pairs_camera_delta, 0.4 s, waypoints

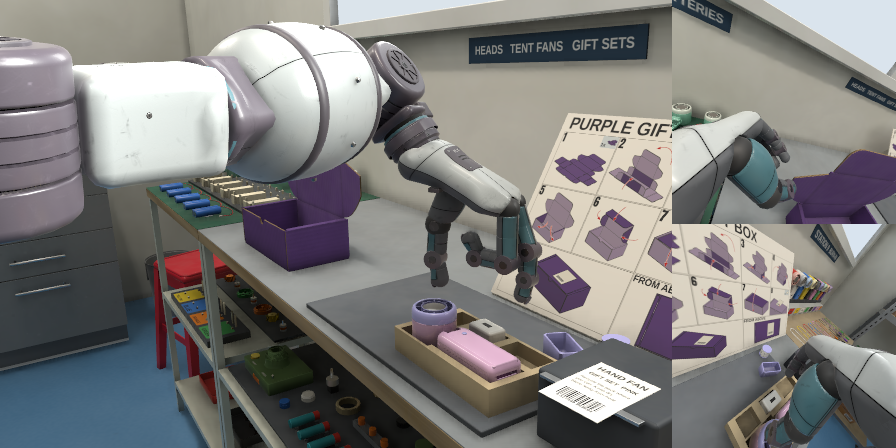R 168 65 721, 7 96 27, 80 11 -59, 55, tips 22 7 153, 22 110 154, 8 54 93. L -133 -176 1385, 50 71 -50, -82 19 -55, 30, tips 22 -33 153, 30 -83 155, 6 -83 154. Base. Camera 368, -6 -96 -26

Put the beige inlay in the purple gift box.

R: position x=+8 y=+14 z=+2 rotation rx=+1.1 ry=+26.7 rz=+7.5 grip=+1 thumb thumb_x=+0 thumb_y=+0 thumb_z=+0 middle middle_x=+0 middle_y=+0 middle_z=+0 | L: position x=+0 y=+0 z=+0 rotation rx=+0.0 ry=+0.0 rz=-0.1 grip=+1 thumb thumb_x=+0 thumb_y=+0 thumb_z=+0 index index_x=+0 index_y=+0 index_z=+0 middle middle_x=+0 middle_y=+0 middle_z=+0 | base forward=+0 left=+0 turn_left=+0.0
